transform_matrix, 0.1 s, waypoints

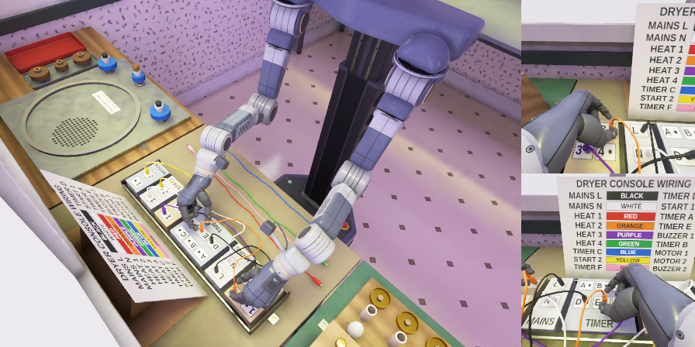R 625 12 83, 15 56 -81, 96 -27 -1, 9, tips 15 30 124, 15 64 126, 6 44 74, -10 41 64, -22 39 59. L 670 214 84, 19 -55 -81, -94 -33 1, 9, tips 15 -31 125, 15 -64 126, 6 -45 67, -10 -42 60, -22 -40 55. Base. Camera 883 437 920, -47 -41 -78, -71 70 7
right matrix: 0.229 0.962 0.152 0.625 0.782 -0.275 0.560 0.012 0.580 -0.010 -0.814 0.083; gripper: 0.009; thumb: 0.015 0.030 0.124; index: 0.015 0.064 0.126; middle: 0.006 0.044 0.074; ring: -0.010 0.041 0.064; little: -0.022 0.039 0.059
left matrix: 0.274 -0.944 0.185 0.670 -0.767 -0.331 -0.550 0.214 0.580 0.009 -0.814 0.084; gripper: 0.009; thumb: 0.015 -0.031 0.125; index: 0.015 -0.064 0.126; middle: 0.006 -0.045 0.067; ring: -0.010 -0.042 0.060; little: -0.022 -0.040 0.055
base: 0.000 0.000 0.000

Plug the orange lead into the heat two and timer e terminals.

right matrix: 0.230 0.962 0.150 0.625 0.784 -0.274 0.557 0.013 0.577 -0.011 -0.817 0.087; ring: -0.010 0.041 0.065; little: -0.021 0.039 0.059
left matrix: 0.273 -0.944 0.188 0.671 -0.773 -0.331 -0.541 0.213 0.573 0.002 -0.820 0.087; thumb: 0.015 -0.030 0.125; middle: 0.007 -0.042 0.072; ring: -0.010 -0.040 0.066; little: -0.022 -0.040 0.056
